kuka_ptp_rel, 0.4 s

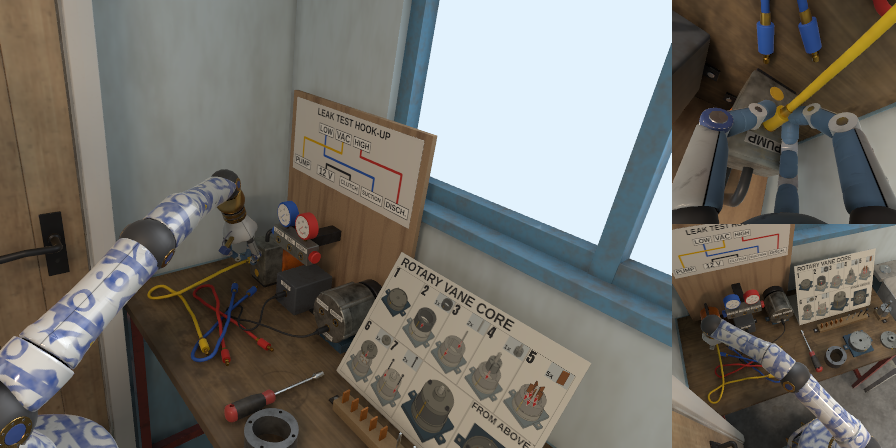R joints -15 61 26 35 -32 68 -54, 732 257 886, 35 3 -94, 5 100 5, 11, tips 0 -17 146, 8 9 144, -4 10 142. Torso joints 417. Base. Camera -35 -638 1536, 72 56 -41, 65 -75 10

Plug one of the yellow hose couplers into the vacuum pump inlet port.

PTP_REL {A1 -0.10, A2 0.33, A3 0.00, A4 -0.58, A5 0.01, A6 0.23, A7 -0.17}
GRIP(39.4)
SET_thumb({thumb_x 0.0, thumb_y -15.2, thumb_z 4.9})
SET_index({index_x 18.4, index_y 9.8, index_z 6.0})
SET_middle({middle_x -21.6, middle_y 10.8, middle_z 6.8})
SET_base({forward -0.3, left 0.0, turn_left 0.03})
